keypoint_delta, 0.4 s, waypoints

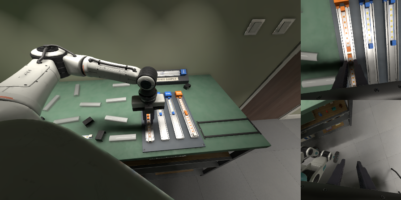R 441 344 -117, 0 100 0, 91 0 -43, 38. L -9 462 296, 0 100 0, 100 0 9, 19. Base. Head 30 46. Camera 497, 0 72 70, 100 0 0

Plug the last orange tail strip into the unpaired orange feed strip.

L500500501481500499519500503
